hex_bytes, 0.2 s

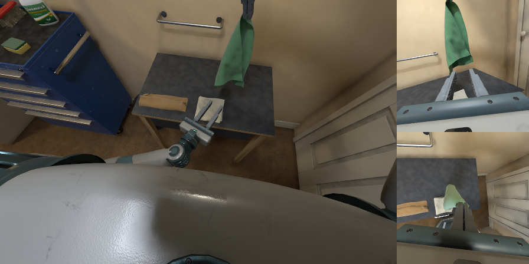R 146 245 496, 28 95 13, 89 -20 -42, 2. L 70 517 353, 55 2 84, 84 0 -55, 39. Base. Camera 1471, 0 91 41, 100 0 0

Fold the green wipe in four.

800800800800800800FFF800800800800800800B10800800800
